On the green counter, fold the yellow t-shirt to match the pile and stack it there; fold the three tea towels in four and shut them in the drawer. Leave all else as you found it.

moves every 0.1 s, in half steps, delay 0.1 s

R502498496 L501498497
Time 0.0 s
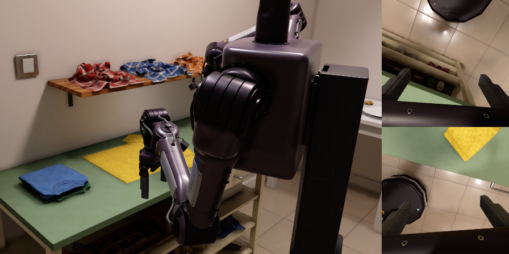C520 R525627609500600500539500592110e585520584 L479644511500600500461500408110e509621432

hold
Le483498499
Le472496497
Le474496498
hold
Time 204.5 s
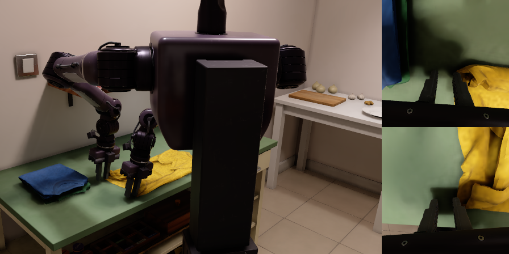C520 R453677558478597494566520573023e535576571 L421677589487599498568510573023e408561537

R513474508502500499500 L504472499506500501500
R518462517503500498500 L507460500
R522450519503500498500e514466522 L509450499504500499500
R525444524503500498500 L510444501504500499500
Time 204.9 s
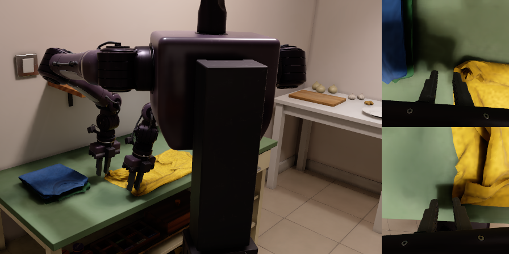C520 R456671561478597495566519573023e538574574 L422670589487599501568508573023e405558535

R525444524503500498500 L510444501504500499500
R525448524503502498500 L512448500504500499500
R520454520503502498500 L509454499503500501500
R516466513503500498500 L507466500504500499500
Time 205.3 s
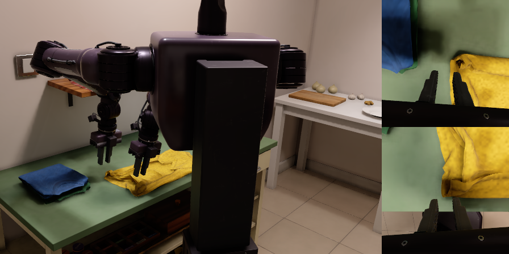C520 R461659566479598498567516573023e544566579 L424659589487599505568505574023e401552531

R510480508 L504478499
R507492503502500499500
hold
L503500498501500502500
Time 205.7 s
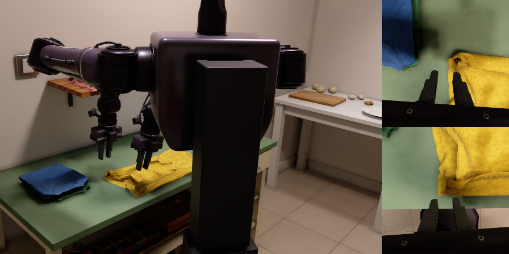C520 R462655568480598499567514573023e545563580 L424655589488599507568503574023e400550529

R502498499
L503498498
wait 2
R503498498 L503498501
hold
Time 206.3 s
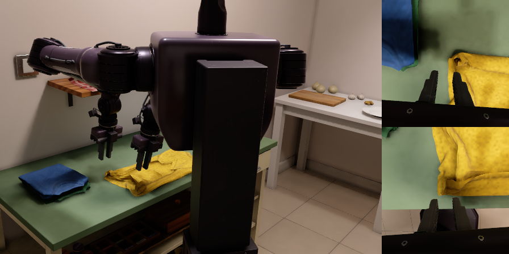C520 R462655568480598499567514573023e545563580 L424655589487599507568503574023e400550530

hold
hold
B501498502
B504491510
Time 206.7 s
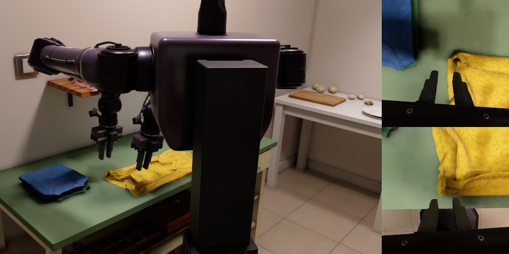C520 R462655568480598499567514573023e545563580 L425655590487599507568503574023e400550530

R504500499 B509479522
B514467535
B519458545
L508496502 B523451553
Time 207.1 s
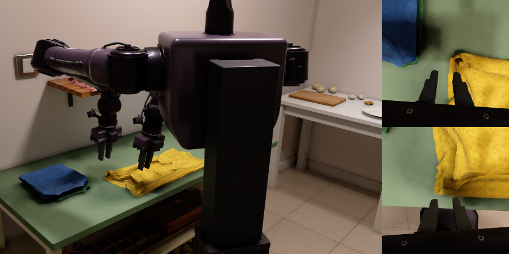C520 R465655570481598498561514578023e547563587 L425655589487599506561503579023e404550528

B526446558
B526445560
B526446559
B524450555
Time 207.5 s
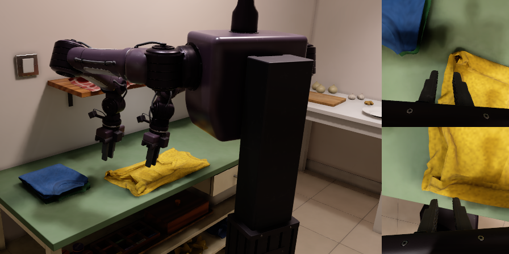C520 R470655577481598494546514588023e547563607 L428655588486599503547504588023e417550524

B520457548
B516466538
B511476526
B505488513
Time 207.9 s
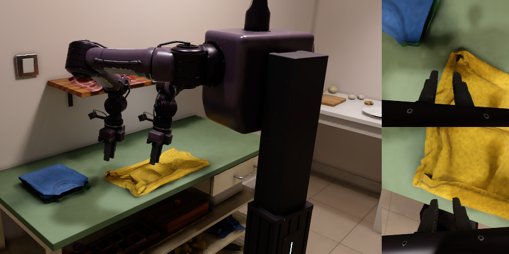C520 R472655582482598492533514593023e544563624 L429655588485599501534504594023e428550522

R499498496
hold
hold
hold
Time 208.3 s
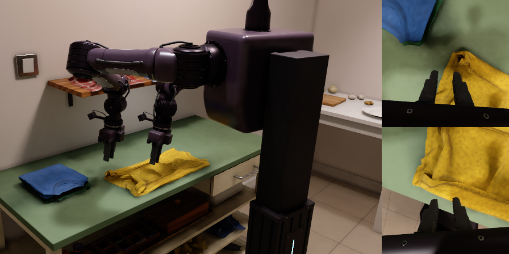C520 R472655582482598492532514594023e543563626 L428655586485599502533503594023e430550522

hold
hold
hold
hold
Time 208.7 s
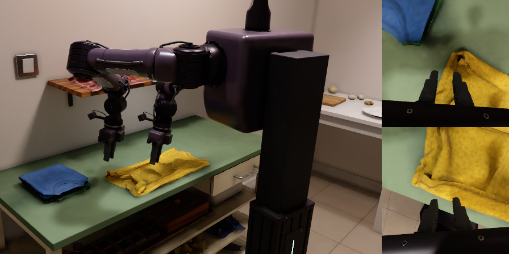C520 R472655583482598491532514594023e543563626 L429655587485599501533504594023e430550522

R502498499500498500500
R505500504503490501500 L504498499500504500500
R508500512503480501500 L506500501502508499500
R512500521503476501500 L508502502501510497500
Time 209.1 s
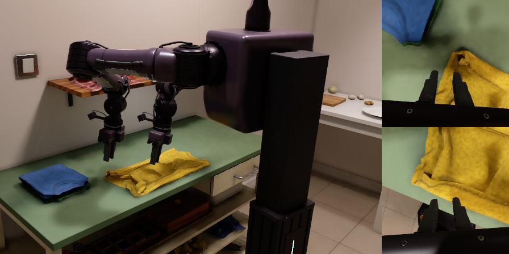C520 R472655583483598492527513595023e543563626 L429655587486599502535503594023e430550522

R514502529506476501503 L509504499501508497503
R517502537506474501500 L510504501501508497500
R521504546504474499504 L512506500501510497500
R524504554504476499500 L514508500502510499500
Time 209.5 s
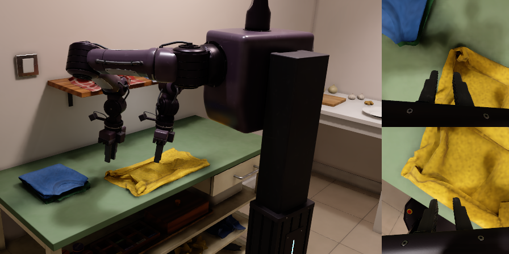C520 R475656590484598492508510599027e546561629 L430656587488599503541502591026e429550521

R524504558506476501500 L514508500502508499500
R526506562506476501500e522480519 L514508500502508496500
R528506565503476501500 L516510499502510496500
R529506570503474501500 L516510499502510499500
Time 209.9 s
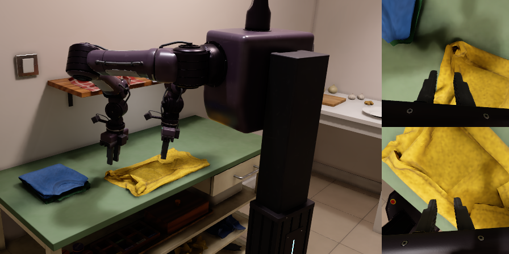C520 R480658604485599493489506599027e551557634 L433659588491599505547500588026e429551521

R530508571504474499504 L516510499502508499503
R528506572506476501500 L517510501501508497500
R528506572506476501505 L516510499501508497504
R529508570504476499500 L514510500501510497500
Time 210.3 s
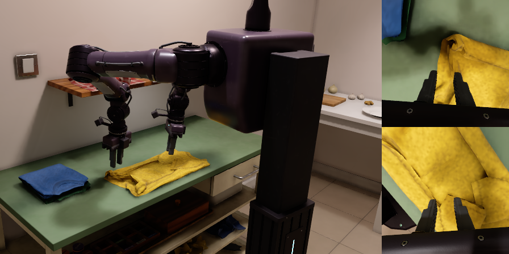C520 R486659619486599493470503595027e558554638 L436662588493600507553498585026e429552521

R527506566504476499500e513484506 L514510500502510499500
R527506563506476501500 L514510500503508498500
R525504560506476501500 L515510497502508496500
R524504554504476499500 L513508498501510497500
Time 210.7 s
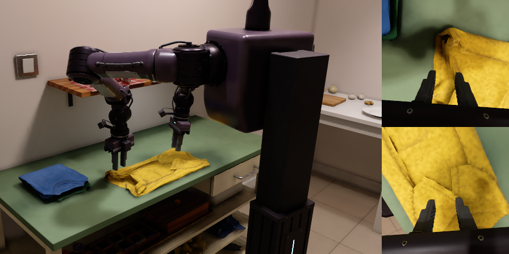C520 R492661634488599494453500588032e563551640 L439664588495600508559496581030e430553521

R520504549504476499503 L512506500501510497503
R519504540506474501500 L512506500501508497500
R514502532506474501504 L509504499502508499504
R510500522506476501500 L507502500502508499500
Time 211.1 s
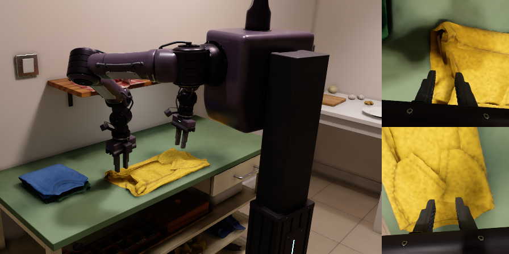C520 R495662644489599495436497577032e565550641 L441666588498600509564494576030e430554521

R508500512503478501500e502510499 L504500499501508497500
R506500506503486501500
L502498499
R502498499500500500500
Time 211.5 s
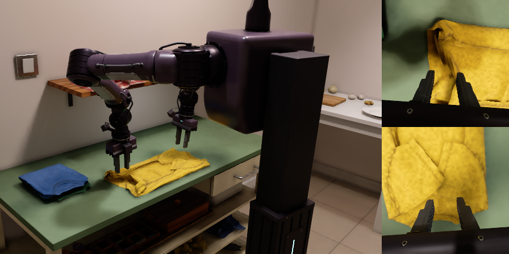C520 R496663647489599496427495568036e566550642 L441666588500600510568493573034e430555521

hold
R502498499
hold
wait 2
L502506499499502503500
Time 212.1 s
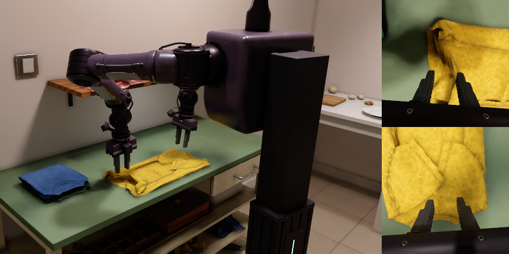C520 R496663647489599496427495568036e565550642 L442667588500600510568493573034e430555520

L503516498498502504500
L503526498495500503500
L503532498495498503500
L505532497496500505500e512516533
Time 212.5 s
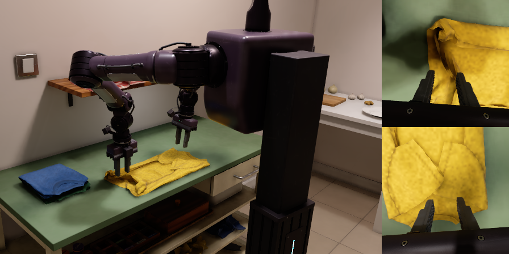C520 R496663647489599496427495568036e565550642 L442671588497600507568497573034e430557523

L503526498496500505500
L502518499
L502514499
L502508499
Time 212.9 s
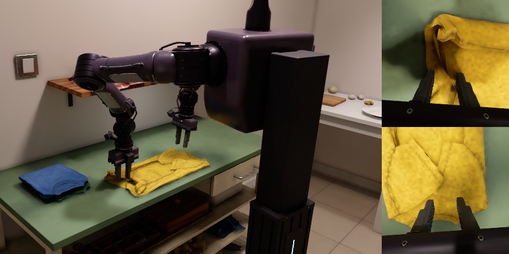C520 R496663647489599496427495568036e565550642 L442677588495600505568500573034e432559528

L502506499
L502506499
hold
L502500499
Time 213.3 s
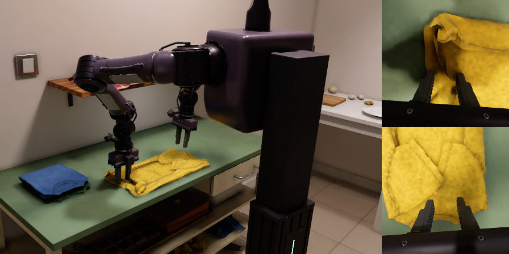C520 R496663647489599496427495568036e565550642 L442679587495600505568500573034e433561528

hold
hold
L502498499500500500496
hold
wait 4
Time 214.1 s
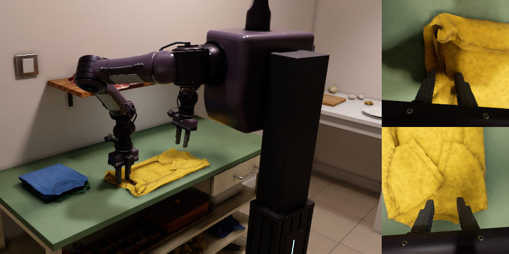C520 R496663647489599496427495568036e565550642 L442679588495600505568500573030e433561528

L502498499501500502496
hold
L501498497500500500500
hold
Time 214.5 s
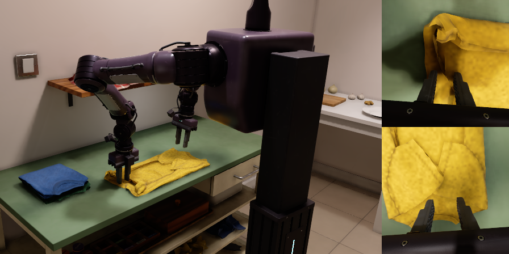C520 R496663647489599496427495568036e565550642 L442679588495600505568500573026e433561528

hold
hold
L502500499500500500496
hold
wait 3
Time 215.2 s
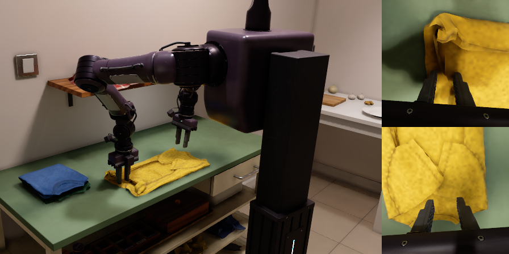C520 R496663647489599496427495568036e565550642 L442679587495600505568500573022e433561528

hold
hold
L502498499
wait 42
L502498499500500500496
hold
hold
hold
hold
